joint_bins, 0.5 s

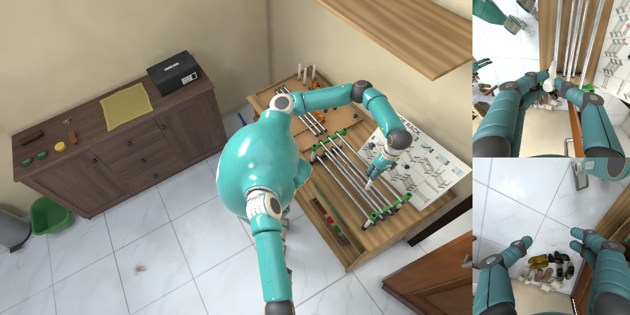R joints 51 85 -118 124 13 -34 26, 124 -393 636, -1 2 -100, 34 94 2, 59, tips 0 -39 145, 12 37 146, -12 37 146. L joints 106 40 -65 91 -76 99 115, 446 20 1059, -7 -4 -100, 77 63 -8, 3, tips 0 11 145, 12 -11 146, -12 -8 146. Torso joints 464. Base. Camera 151 -599 2115, -23 50 -84, 97 21 -14

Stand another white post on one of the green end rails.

128 128 128 128 128 128 128 121 128 128 128 128 128 128 128 128 128 145 67 117 47 117 123 108 0 128 128 128 128 128 128 128 128 128 128 128 128 128
